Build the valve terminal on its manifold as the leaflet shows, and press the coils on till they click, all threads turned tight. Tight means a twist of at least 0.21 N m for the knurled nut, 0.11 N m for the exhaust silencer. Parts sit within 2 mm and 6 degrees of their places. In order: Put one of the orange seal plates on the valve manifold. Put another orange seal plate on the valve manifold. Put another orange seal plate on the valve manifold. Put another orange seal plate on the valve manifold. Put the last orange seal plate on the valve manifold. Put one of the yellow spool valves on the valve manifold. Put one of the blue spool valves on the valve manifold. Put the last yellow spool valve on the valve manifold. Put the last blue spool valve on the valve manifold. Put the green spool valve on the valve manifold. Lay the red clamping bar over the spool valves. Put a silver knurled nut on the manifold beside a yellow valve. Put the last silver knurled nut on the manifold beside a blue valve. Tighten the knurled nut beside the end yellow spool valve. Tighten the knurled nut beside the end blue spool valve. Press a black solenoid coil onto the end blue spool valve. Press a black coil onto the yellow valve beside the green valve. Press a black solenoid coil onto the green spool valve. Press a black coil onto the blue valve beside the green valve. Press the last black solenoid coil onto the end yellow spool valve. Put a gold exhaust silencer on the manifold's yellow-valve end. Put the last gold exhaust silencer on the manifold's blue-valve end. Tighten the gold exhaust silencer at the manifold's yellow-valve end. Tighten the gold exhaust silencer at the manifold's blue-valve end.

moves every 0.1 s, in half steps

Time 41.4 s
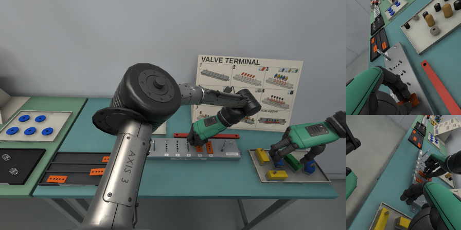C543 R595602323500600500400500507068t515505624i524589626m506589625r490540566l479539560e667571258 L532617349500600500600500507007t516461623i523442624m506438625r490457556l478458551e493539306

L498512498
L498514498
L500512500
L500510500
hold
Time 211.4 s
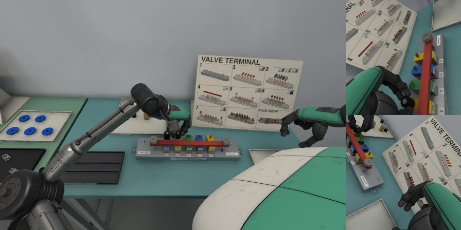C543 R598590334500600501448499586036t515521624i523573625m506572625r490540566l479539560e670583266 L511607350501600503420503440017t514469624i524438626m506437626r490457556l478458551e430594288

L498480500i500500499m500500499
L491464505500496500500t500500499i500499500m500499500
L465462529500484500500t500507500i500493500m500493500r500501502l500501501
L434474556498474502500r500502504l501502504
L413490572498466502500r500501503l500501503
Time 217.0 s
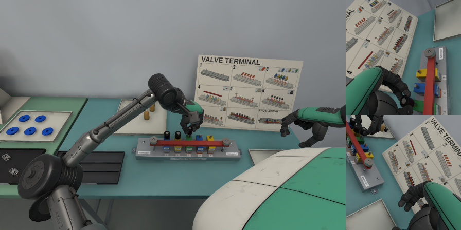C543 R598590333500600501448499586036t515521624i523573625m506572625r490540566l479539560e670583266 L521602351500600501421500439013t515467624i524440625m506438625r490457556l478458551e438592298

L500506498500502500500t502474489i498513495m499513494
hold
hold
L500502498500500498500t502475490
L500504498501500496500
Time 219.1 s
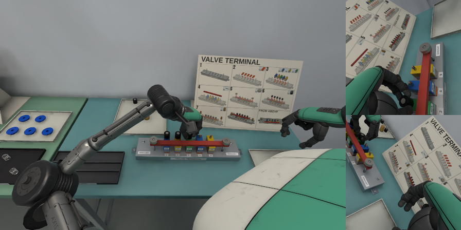C543 R598590333500600501448499586036t515521624i523573625m506572625r490540566l479539560e670583266 L522608350502600502420503440012t515467624i524440625m506439624r490457556l478458551e435595295

L500522500t504472488m500513494
L500516500t504470487i497514495m500514494
L500508500t504469487
L500498500t504469486i497515494m499515493
L500490500m499515493
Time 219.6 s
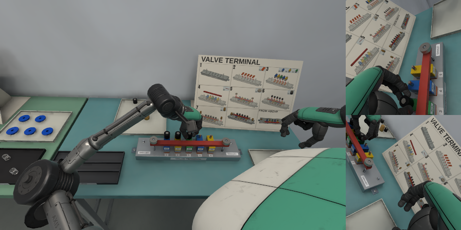C543 R598590333500600501448499586036t515521624i523573625m506572625r490540566l479539560e670583266 L521608350502600501420502440013t515467624i524440625m506438625r490457556l478458551e436594295

L500490498t504470487
Lt504471488i498515495m500514494
hold
Lt503472488i497514495
Lt502479492i497510496m499511495
Lt500493498i499504499m500504499
L500496500t500501500i501500500m500499500
L500496500t500501500i501499500
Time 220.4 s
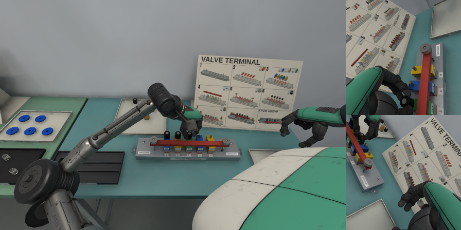C543 R598590334500600501448499586036t515521624i523573625m506572625r490540566l479539560e670583267 L521608350502600501420502440015t515468624i525439626m506437626r490457556l478458551e436594295

Lt500501499i500498499m500498499
Lt500501499i500498499m500498499
Lt500503500i500496500m500496500
Lt500503500
Lm500499500r500501502l500501501
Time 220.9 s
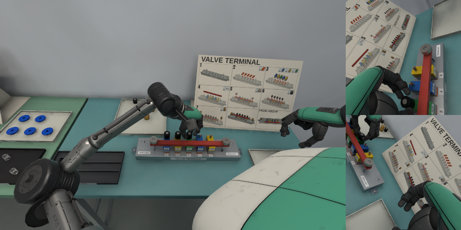C543 R598590333500600501448499586036t515521624i523573625m506572625r490540566l479539560e670583266 L521607350502600501420502440023t515472624i525435625m506433625r490457556l478458551e436594296

Li499499500r500501504l501502503
L500498500t500503500i499496500m500498500l501502506
L498480502500496500500t500504500i499496500m500497500r500501506l500501503
L490462510500486500500l500500502
L468462545500458502500r499500503l500500502
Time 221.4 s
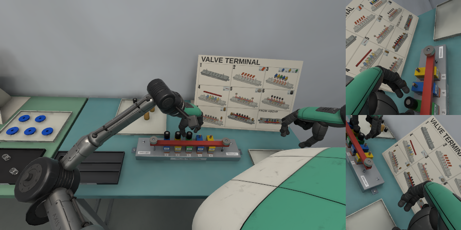C543 R598590333500600501448499586036t515521624i523573625m506572625r490540566l479539560e670583266 L521604351502600501423502437030t515476624i524430625m506431625r490459562l478460555e436592296

L445474584500432502500r500500502
L431492606498416502500t500500501r500500502
L426504613498412502500l500500502e517480517
L424510613500410502500r500500502
L424514613502410502500r500501501
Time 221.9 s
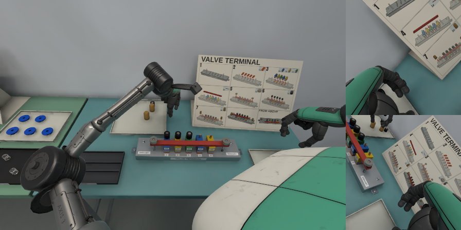C543 R598590334500600501448499586036t515521624i523573625m506572625r490540566l479539560e670583266 L504601377501600499482500402031t515476625i524430625m506430625r490459565l478460559e441587301

L426520613502408502500l501501501
L426522613502410502500
L431524606502414502500
L437524597502422502500
L451524575502436502500
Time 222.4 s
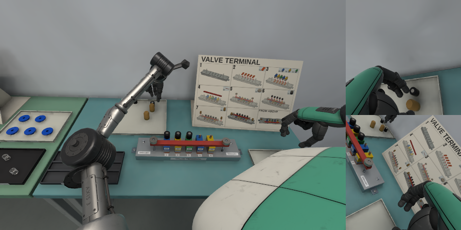C543 R598590334500600501448499586036t515521624i523573625m506572625r490540566l479539560e670583266 L485607404501600499555498417031t515476625i524430625m506430625r490460566l479461559e459584312

L465522553502454502500
L479514527502474502500
hold
hold
hold
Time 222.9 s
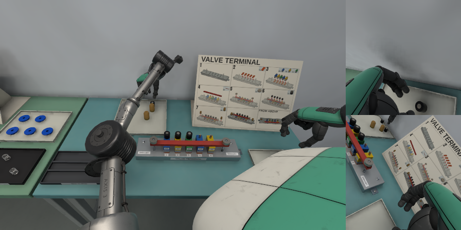C543 R598590333500600501448499586036t515521624i523573625m506572625r490540566l479539560e670583266 L480610411501600499572499431031t515476625i524430625m506430625r490460566l479461559e469582316

hold
hold
L502500500
hold
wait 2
L502524502
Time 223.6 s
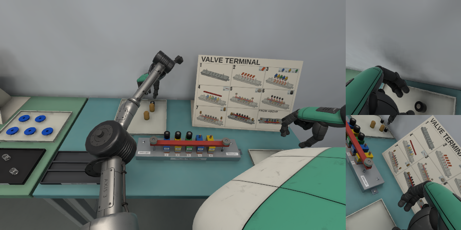C543 R598590333500600501448499586036t515521624i523573625m506572625r490540566l479539560e670583266 L480610411501600500572499431031t515476625i524430625m506430625r490460566l479461559e469582316

L506548503502500502500e494516499
L504556503
L500546500
L498536498
L500524498
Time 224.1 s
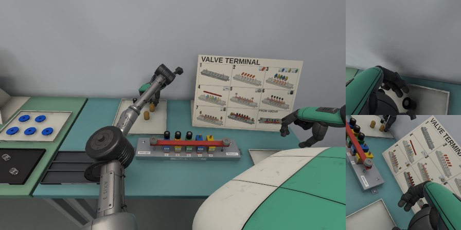C543 R598590334500600501448499586036t515521624i523573625m506572625r490540566l479539560e670583266 L481622412499600500572501431031t515476625i524430625m506430625r490460566l479461559e467587315

L500512500
hold
hold
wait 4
L498498498
hold
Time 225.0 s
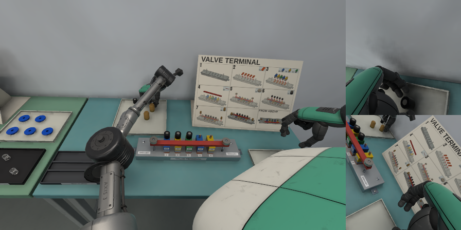C543 R598590333500600501448499586036t515521624i523573625m506572625r490540566l479539560e670583266 L481623412499600500572501431031t515476625i524430625m506430625r490460566l479461559e467588315

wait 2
Lt500496500i500503500m500502501
Lt500490500i500509500m500508501
L500498500t500493499i500507500m500506500
Lt501489497i499505499m500505498r500500499l500500499
Lt502478492i498510496m500510495r500500497l500500498
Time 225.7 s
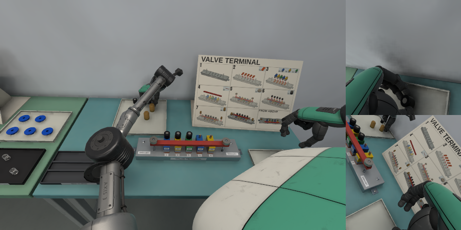C543 R598590333500600501448499586036t515521624i523573625m506572625r490540566l479539560e670583266 L481623412499600500572501431017t515469624i524436626m506437625r490460566l479461559e467588315

Lt503470488i498515494m499513494l501500497
Lt502476491i498514495m499511495r500500497
Lt502479492i498513496m499510496r500500497l501499497
L500496500t503480492r500500497
L500478500r500500497l500500498
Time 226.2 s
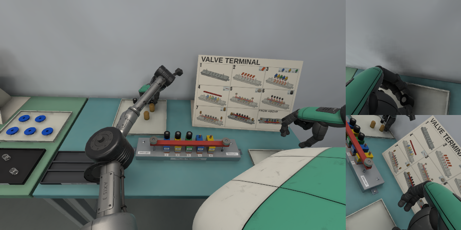C543 R598590333500600501448499586036t515521624i523573625m506572625r490540566l479539560e670583266 L481623412499600500572501431013t514466623i524437625m505438624r490460561l479460555e467588315

L503458496500502500500r500500497l500500498
L516436480500518500500
L531428461500536500500r500499498l500499498
L549438437500556500500t503478491i498514495m500510496l500499498
L565458416498568500500t504475489i498516494m500512495r499499498e423504465
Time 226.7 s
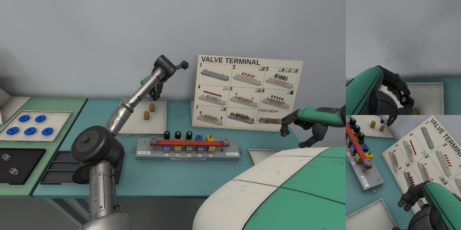C543 R598590333500600501448499586036t515521624i523573625m506572625r490540566l479539560e670583266 L487609405499600501554501416013t515466623i524437625m505438624r491460558l479460552e459585312

L573472405498576500500t504472487i497517493m500514494r499499499l500499499e429508464
L577474404498576500500t504470486i497518493e443508466
L577478404498576498500r500498499e456510470
L577482404496576497500e466510476
L577484404496578499500e475510482
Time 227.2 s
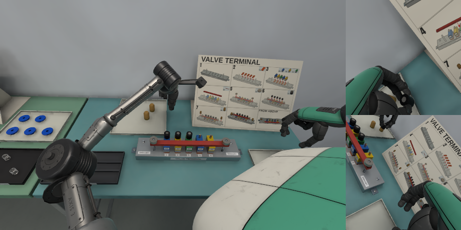C543 R598590333500600501448499586036t515521624i523573625m506572625r490540566l479539560e670583266 L506602380499600501490501400012t514465623i524437625m506438624r490458556l478459551e445587304

L577488404498578500500e484510487
L579490404498576498500
L575492405498572498500t505471487
L567496416496564497500
L554500432498554500500
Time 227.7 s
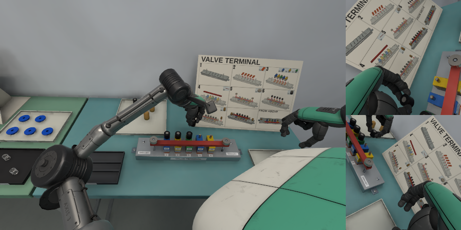C543 R598590333500600501448499586036t515521624i523573625m506572625r490540566l479539560e670583266 L526600357499600501433500426012t514465623i524437625m506438624r490457556l478459551e443590303

L536508455498538500500
L520514475498522498500
L510512490t505475489i497516494m500513494
Lt504481493i497513496m500509496l500499499
hold
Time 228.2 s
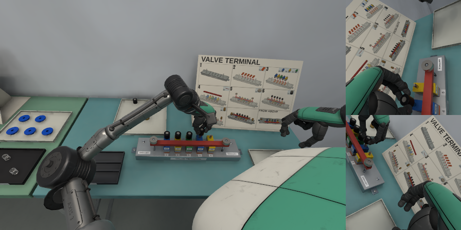C543 R598590333500600501448499586036t515521624i523573625m506572625r490540566l479539560e670583266 L531603351500600501420500440013t515466623i524437625m506438624r490457556l478458551e444592303

hold
L498502500501502496500
L496504499501502494500
L496506499501500494500
L498506500
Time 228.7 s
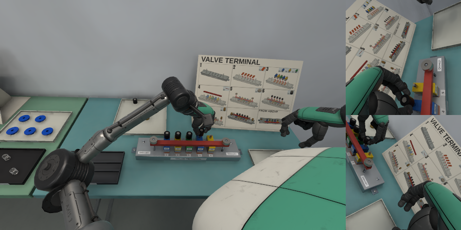C543 R598590333500600501448499586036t515521624i523573625m506572625r490540566l479539560e670583266 L531603351503600501420503441013t515466624i523437625m506438624r490457556l478458550e443593302

L500508500
L500508500
L500508500
L500508498
hold
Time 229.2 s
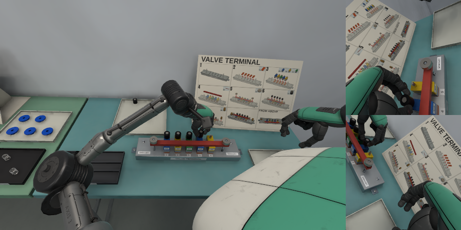C543 R598590333500600501448499586036t515521624i523573625m506572625r490540566l479539560e670583266 L531605351503600501420503440013t515466624i523437625m506438624r490457556l478458550e442594301

Lt502479492
hold
hold
L498508500
L498514500
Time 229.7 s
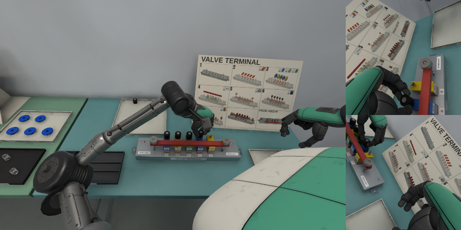C543 R598590333500600501448499586036t515521624i523573625m506572625r490540566l479539560e670583266 L531606351503600501420503440013t515466624i523437625m506438624r490457556l478458550e442595301

L500518498
L500518498t503478492i498514495m500510496
L500518498t503475490i498516494m500512495
L498522500t504472488i498517493m500513494
L498524500t504470487i497518493m500514494
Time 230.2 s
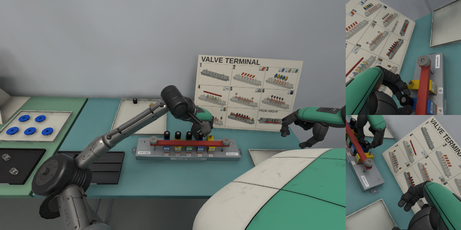C543 R598590333500600501448499586036t515521624i523573625m506572625r490540566l479539560e670583266 L531609350504600502420504440013t514466624i524438625m506438624r490457556l478458550e441596300

hold
L498514500t505469485i497515494e496496497
L498506500
L498496500
L500488498
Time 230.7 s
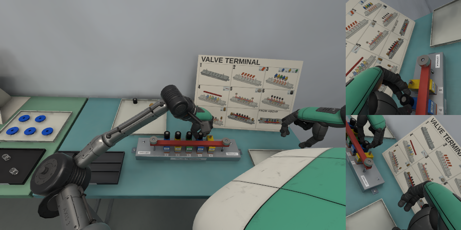C543 R598590333500600501448499586036t515521624i523573625m506572625r490540566l479539560e670583266 L531609351504600502420504440013t514465623i524437625m507437625r490457556l478458550e441595300

L500488498
Lt504473489i497515495m499513494
Lt504471486i497516494m499515493
Lt504471487
Lt503478491i497512496m499511495
L500492498t501492498i499504499m499504499
L500494498t500501500i500499500m500499500
Lt500501500i500499500
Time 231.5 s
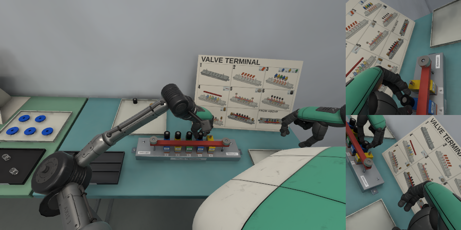C543 R598590334500600501448499586036t515521624i523573625m506572625r490540566l479539560e670582266 L531608351503600501420503440015t514467624i525436625m506437625r490457556l478458550e441595300

Lt500499500i500500499
L498480500500498500500t500499500i500500499
L488464508500492502500t500503500i500497500m500497500
L460462534500472502500t501510499i499492500m500492499r500502503l500501501
L430476563500450502500t501509500i499494501m500493500r500502506l501502505
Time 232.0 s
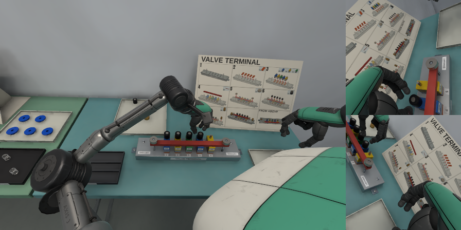C543 R598590333500600501448499586036t515521624i523573625m506572625r490540566l479539560e670582266 L527602353503600501425503434023t514470624i525432625m507433625r490458556l478458551e441592301

L411488582500438502500i499497500m500497500r500502506l501502507
L404498587500436502500r500500503l500501504
L404504589500434502500i500501500r500500502
L402508589500432502500r500500502l500500502
L404510587500434502500l500500502e505486507
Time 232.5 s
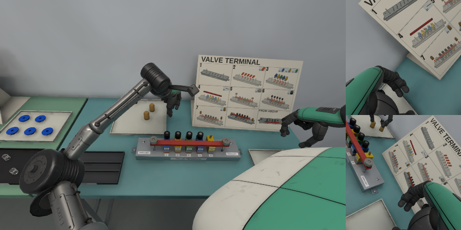C543 R598590333500600501448499586036t515521624i523573625m506572625r490540566l479539560e670582266 L503601375502600501473502404032t515477624i524429625m507430625r490460563l478460556e439589299

L404512587500434502500r500500502
L404512589499434504500r500500502l500500501
L404514589499434504500r500500502
L404516589500434502500
L404518587502434502500l501501501
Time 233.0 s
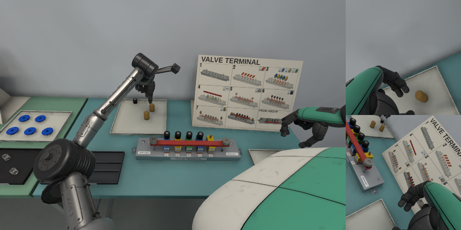C543 R598590333500600501448499586036t515521624i523573625m506572625r490540566l479539560e670583266 L478604398501600500531499405032t515477624i524430625m507430625r490460566l478460559e446586305

L411520582502438502500
L420520576502444502500
L437520560500454502500
L455518541501466504500
L476512520501482504500
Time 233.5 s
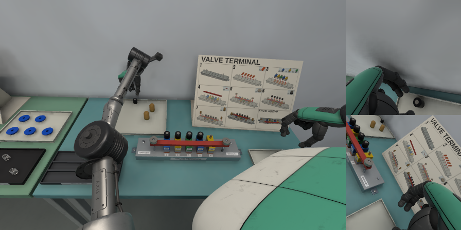C543 R598590334500600501448499586036t515521624i523573625m506572625r490540566l479539560e670583267 L459609415501600499570498428032t515477624i524430625m507430625r490460566l479461559e465580315

hold
L500500502
hold
hold
L502526502502498500500i500498500
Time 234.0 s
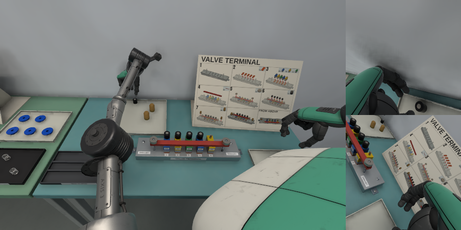C543 R598590333500600501448499586036t515521624i523573625m506572625r490540566l479539560e670583266 L458610416500600500572500430031t515477624i523431625m507430625r490460566l479461559e467580315

L503550505
L503562505
L503552505
L502542502i501497500
L500530502
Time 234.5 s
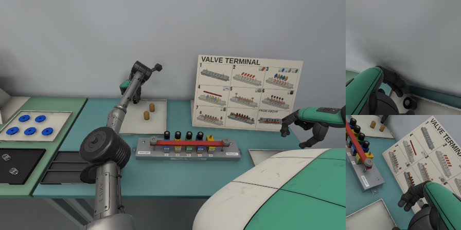C543 R598590333500600501448499586036t515521624i523573625m506572625r490540566l479539560e670583266 L458622416499600501573501431031t515477624i523431625m507430625r490460566l479461559e465587315

L500518502i502496500e502498500
Li502496501
Li502495501
Li502495501
Lt500498500i501499501m500502500
Lt500492500i501506500m500508500
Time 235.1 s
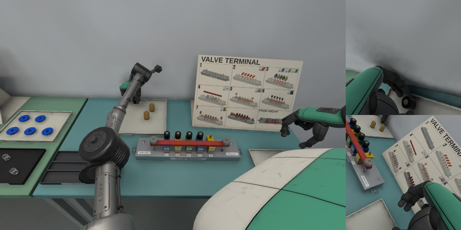C543 R598590333500600501448499586036t515521624i523573625m506572625r490540566l479539560e670583266 L458623416499600501573501431030t515476624i523432625m507430625r490460566l479461559e464586314

Lt500489500i501510500m500512500
Lt500497500i500502500m499501500
Lt501486496i499507498m499505497r500500498l500500498
Lt503475490i498512496m499510495r500500497
Lt504468485i497517493m499515493l501500497
